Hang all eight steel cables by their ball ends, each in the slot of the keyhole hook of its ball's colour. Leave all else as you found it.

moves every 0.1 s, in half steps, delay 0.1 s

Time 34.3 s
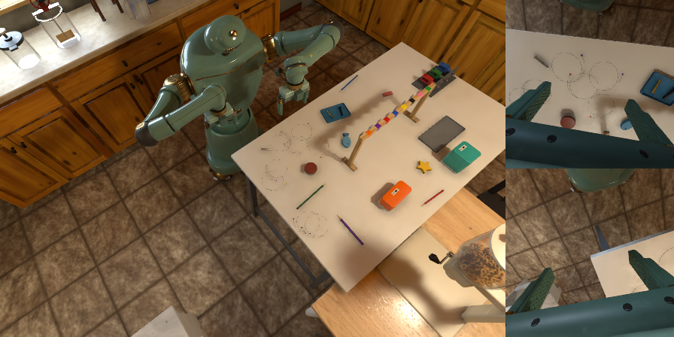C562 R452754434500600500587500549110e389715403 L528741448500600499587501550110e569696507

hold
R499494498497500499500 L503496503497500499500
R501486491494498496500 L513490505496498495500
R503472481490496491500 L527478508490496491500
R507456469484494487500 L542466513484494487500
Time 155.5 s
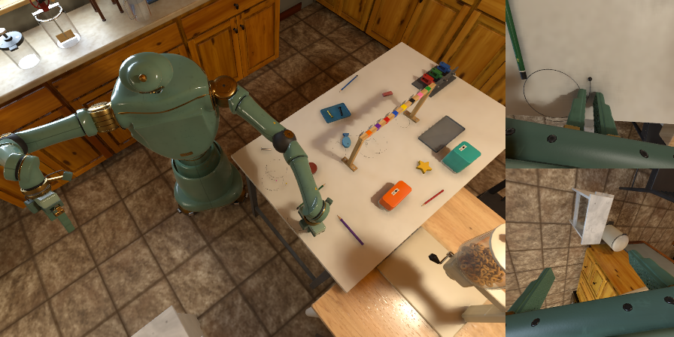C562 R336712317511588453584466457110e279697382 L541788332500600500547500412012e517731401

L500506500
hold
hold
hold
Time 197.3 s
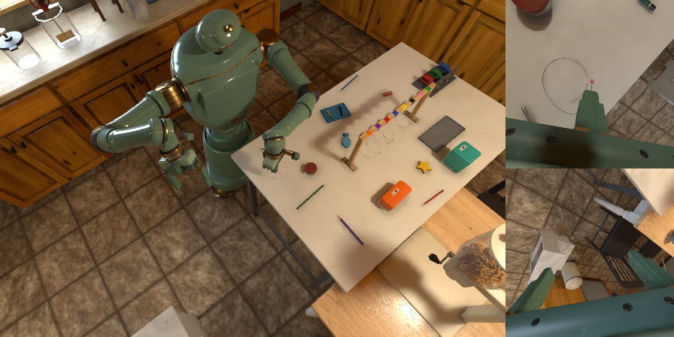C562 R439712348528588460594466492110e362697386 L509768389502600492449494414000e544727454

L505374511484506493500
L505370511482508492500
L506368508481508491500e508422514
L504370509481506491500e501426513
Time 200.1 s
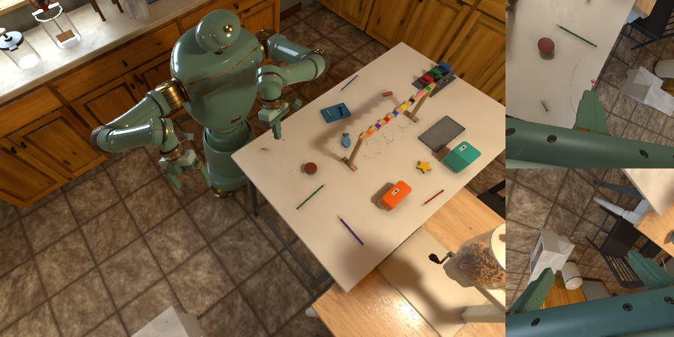C562 R439712348528588460594466491110e362697386 L512714393512593465439479423000e549692461

L543500536501502497500
L558502547501502497500
L574504558500504496500
L587504570500504496500e564522571
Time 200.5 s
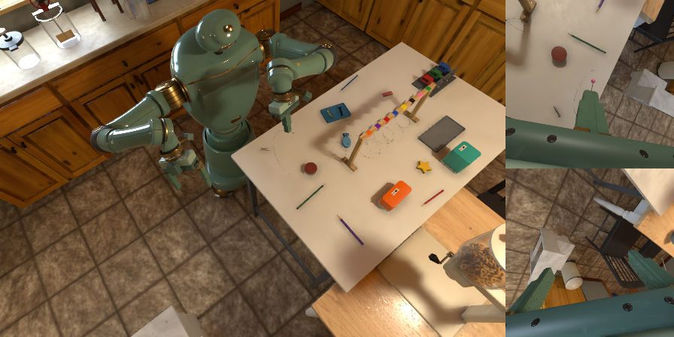C562 R439712348528588460594466492110e362697386 L523715401514592464438480424000e557693468

L597504577502504495500
L601504582501506493500
L601504584501506493500
L603504583501506493500
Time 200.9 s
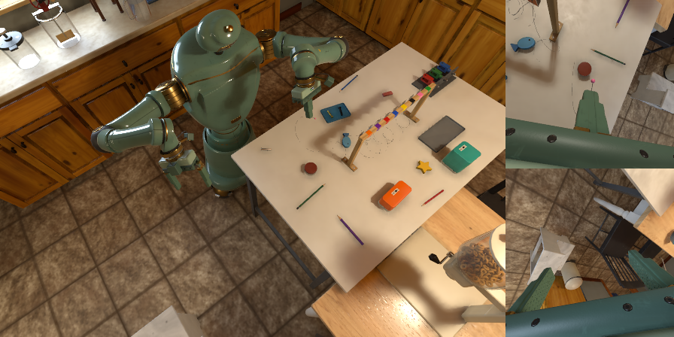C562 R439712348528588460594466492110e362697386 L544716418517591463434483427000e572698486

L604504580502504495500
L603504581502504495500e524538596
L603504583501506493500
L603504583501506493500
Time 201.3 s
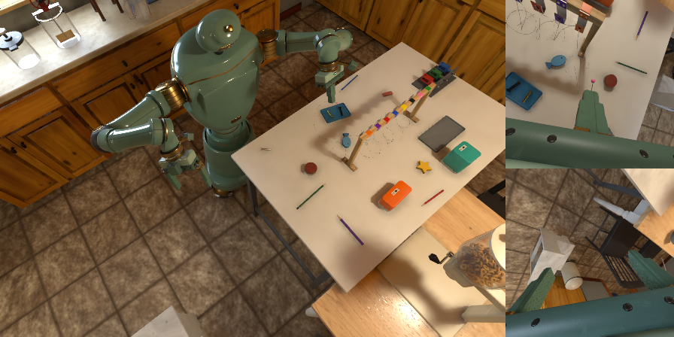C562 R439712348528588460594466492110e362697386 L567717436519591463430486430000e580706509

L603504583501504493500
L605504582501504493500
L604504580502504495500
L603504581504504494500
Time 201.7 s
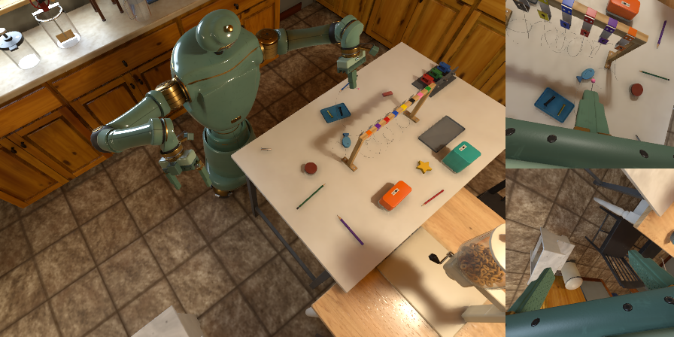C562 R439712348528588460594466492110e362697386 L590718454522590463427490432000e580713529

L603504583504506494500
L604508580505506496500
L602512575505504496500
L597518562504504494500
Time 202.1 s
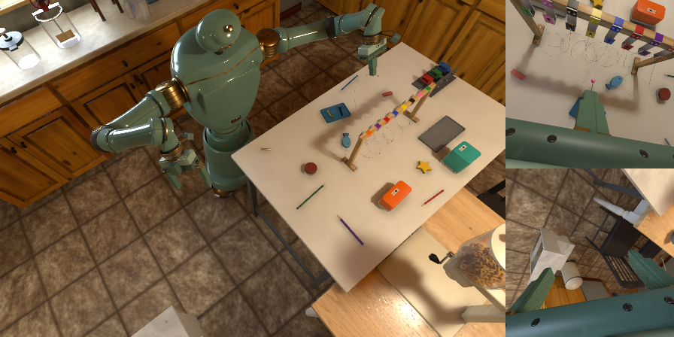C562 R439712348528587460594466492110e362697386 L613720472523591465424494436000e578715542

L593524546501504493500
L584534526499502492500
L575544508497502493500
L563552491495502493500
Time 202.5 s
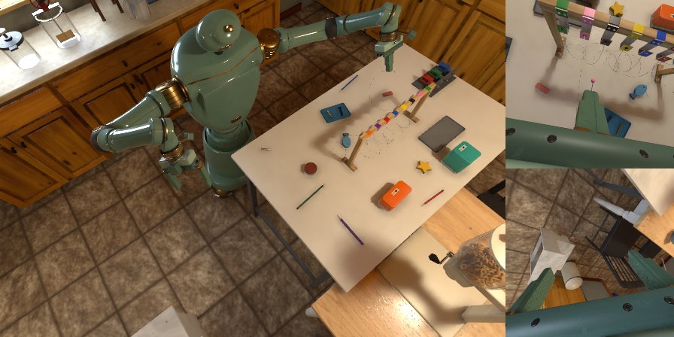C562 R439712348528587460594466492110e362697386 L633727481526590464422498438000e577718543

L555558475495502493500
L546558464
L537554459498500494500
L530546462
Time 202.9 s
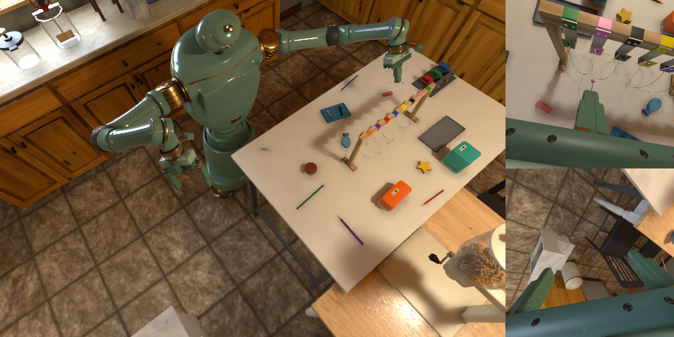C562 R439712348528587460594466492110e362697386 L644739476528588462420499439000e579723537

L525536466
L519526473499500498500
L512518478
L507508486
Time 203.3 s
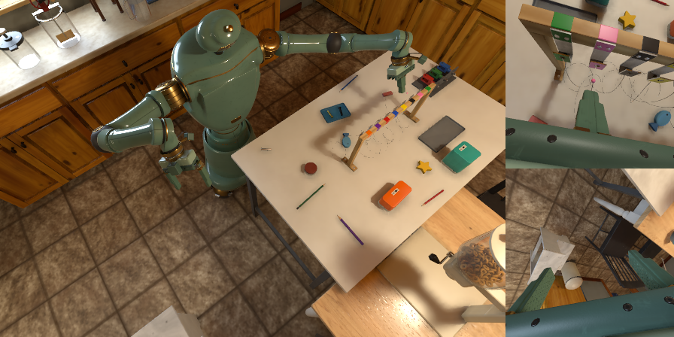C562 R439712348528588460594466492110e362697386 L649747469529588462420500440000e579727530

L505502491
hold
hold
hold
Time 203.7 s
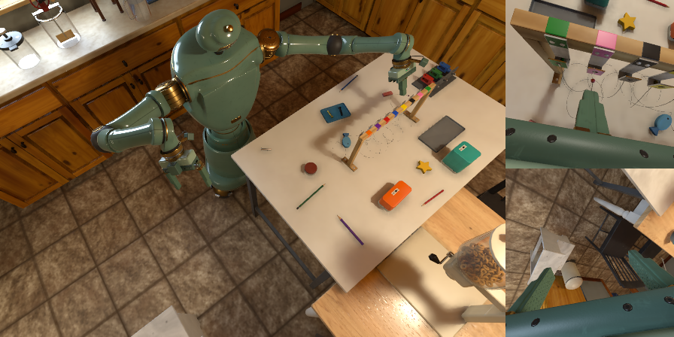C562 R439712348528588460594466492110e362697386 L650748467529588462420500440000e580727527

hold
hold
hold
hold
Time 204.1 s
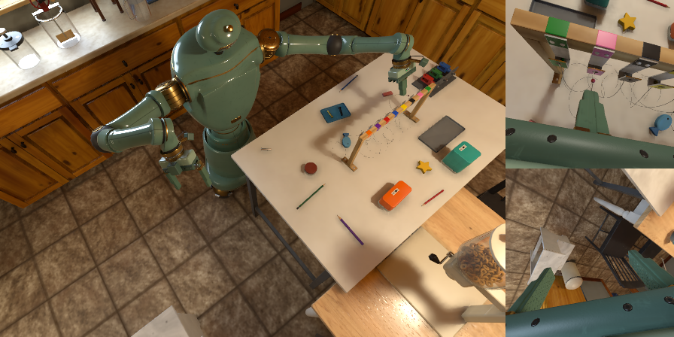C562 R439712348528588460594466492110e362697386 L650748467529587462420500440000e580727527

hold
hold
hold
hold
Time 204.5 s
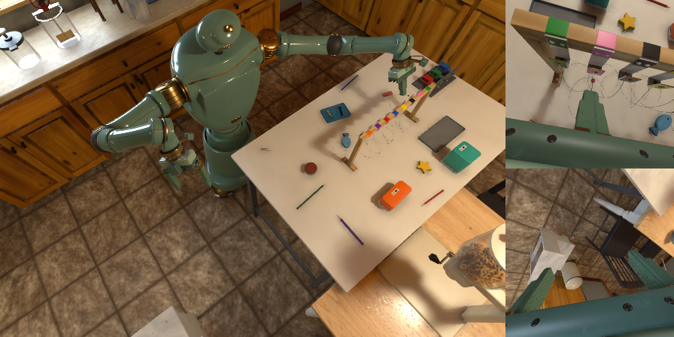C562 R439712348528588460594466492110e362697386 L650748467529587462420500440000e580727527

hold
L501500497
L506500493
L507500491
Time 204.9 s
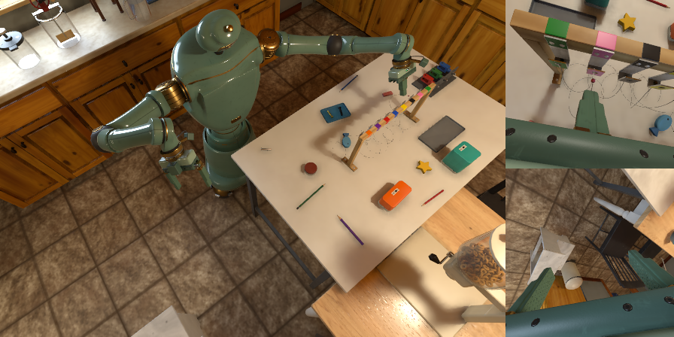C562 R439712348528588460594466492110e362697386 L651748467529587462420500440000e580727527

L506500489
L507498491
L508498492
L506500493
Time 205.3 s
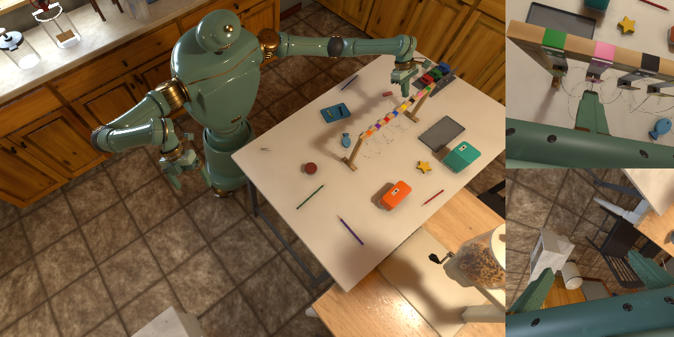C562 R439712348528588460594466492110e362697386 L652748465529588462420500440000e580727523

L504502494
L503506497
L500510500
L498512501
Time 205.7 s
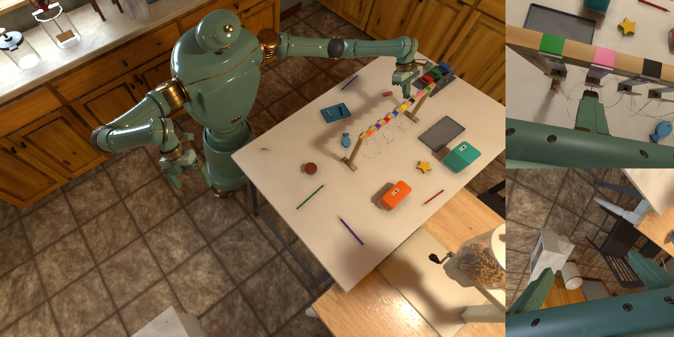C562 R439712348528588460594466492110e362697386 L653749463529588462420500440000e580727521

L498508501
L500504500
hold
hold
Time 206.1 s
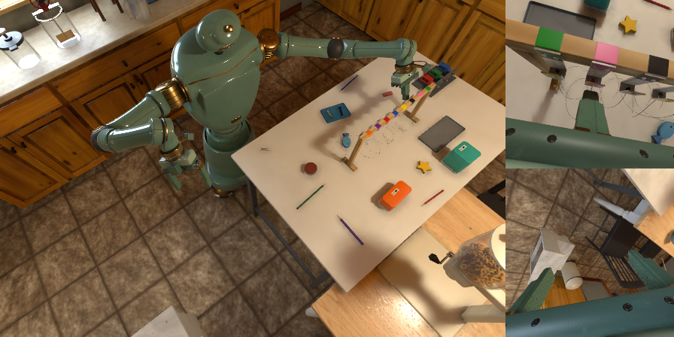C562 R439712348528588460594466492110e362697386 L653751464529588462420500440000e580728521

hold
hold
hold
hold
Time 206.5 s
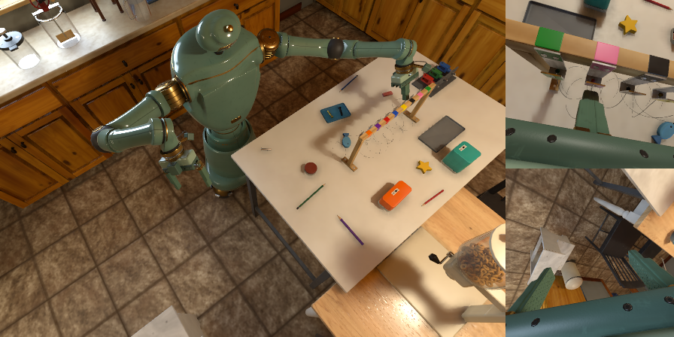C562 R439712348528588460594466492110e362697386 L653751463529588462420500440000e580728521

L498498501500500500513
hold
hold
hold
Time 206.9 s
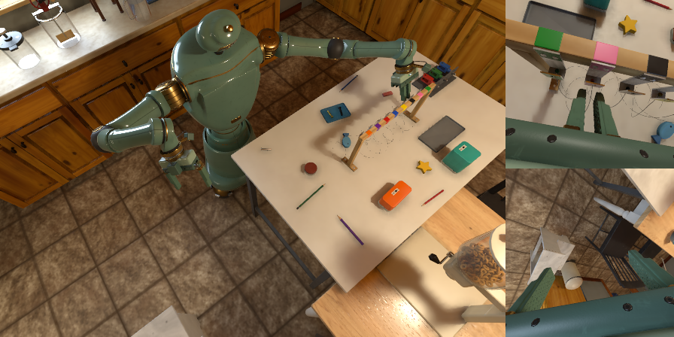C562 R439712348528588460594466492110e362697386 L653751463529588462420500440013e580728521

hold
hold
hold
hold
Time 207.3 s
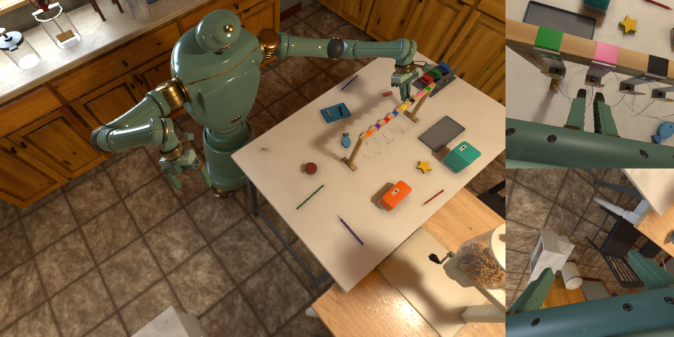C562 R439712348528588460594466492110e362697386 L653751463529588462420500440013e580728521

L493496509
L485490521
L469478534502502499500
L457466537
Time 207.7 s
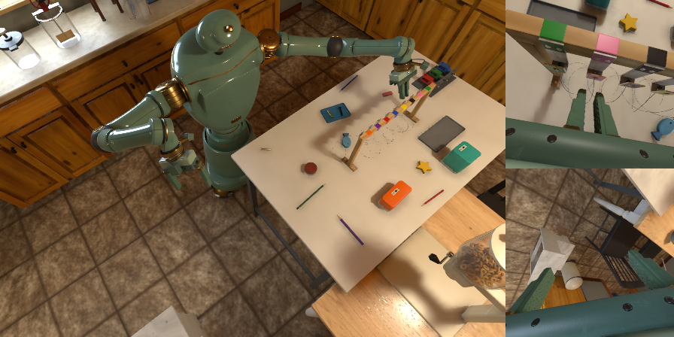C562 R439712348528588460594466492110e362697386 L651749466530587462420501440013e580728525

L456444514504506498500
L460426482506510500500
L464416461509512501500
L468414453508512499500
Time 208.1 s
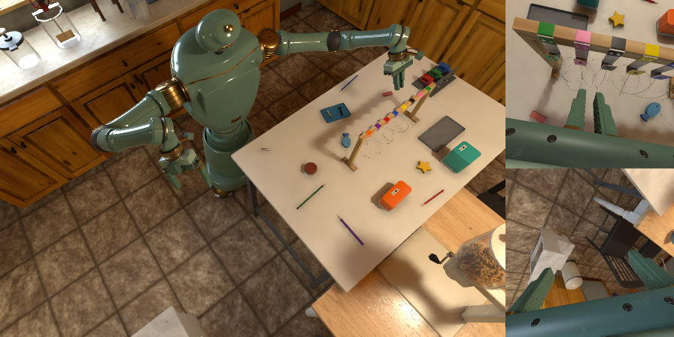C562 R439712348528588460594466491110e362697386 L642736467529588463417504444013e580725530

L469414452508510499500
L472416453508510499500
L473424455506510500500
L476434462506508498500
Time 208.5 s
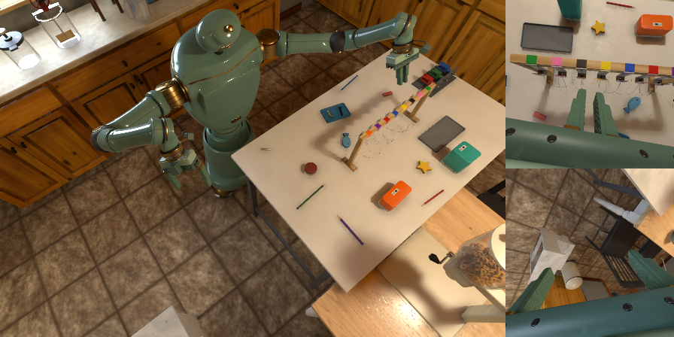C562 R439712348528587460594466491110e362697386 L635718456526590466413507451013e581714515

L483452475504506498500
L489470485502504499500
L495488493
L499496498
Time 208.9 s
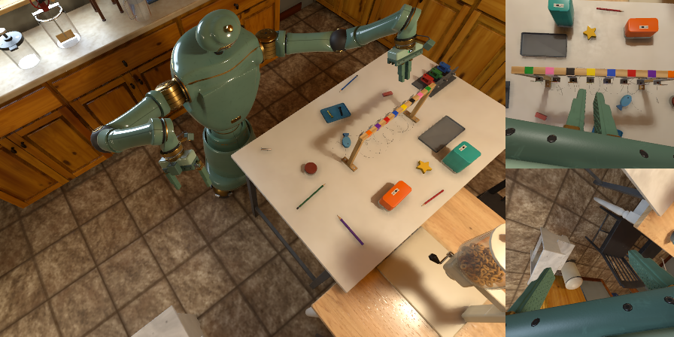C562 R439712348528588460594466492110e362697386 L632709451525591468411508455013e579706507

hold
hold
hold
hold
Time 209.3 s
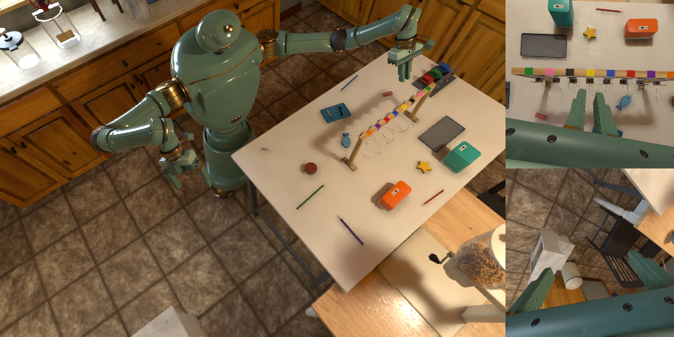C562 R439712348528588460594466492110e362697386 L632709450525591468411509455013e579706506

hold
hold
hold
